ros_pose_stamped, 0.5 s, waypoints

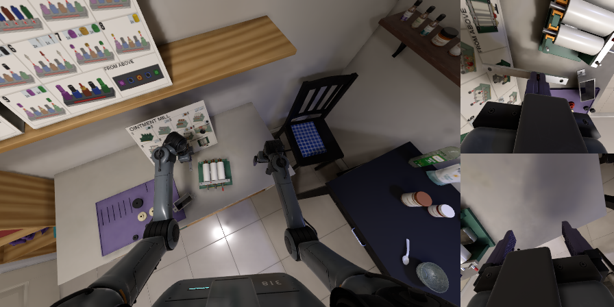R 468 -208 117, 0 0 -100, 0 -100 0, 94. L 505 204 151, -1 0 -100, -99 -15 1, 5. Base. Camera 216 -3 939, 36 -2 -93, -6 -100 0
right_pose: {position: {x: 0.4684, y: -0.2080, z: 0.1168}, orientation: {x: 1.000, y: 0.000, z: 0.000, w: 0.000}}
right_gripper: {position: 0.0940}
left_pose: {position: {x: 0.5046, y: 0.2045, z: 0.1512}, orientation: {x: 0.759, y: -0.651, z: -0.003, w: 0.001}}
left_gripper: {position: 0.0048}
base: {forward: 0.0000, left: 0.0000, turn_left: 0.000}

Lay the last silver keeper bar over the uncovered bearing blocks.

right_pose: {position: {x: 0.4687, y: -0.2077, z: 0.1170}, orientation: {x: 1.000, y: 0.000, z: 0.000, w: 0.000}}
left_pose: {position: {x: 0.5036, y: 0.1564, z: 0.1525}, orientation: {x: 0.456, y: -0.890, z: -0.001, w: 0.002}}
left_gripper: {position: 0.0000}
base: {forward: 0.0001, left: 0.0000, turn_left: 0.000}
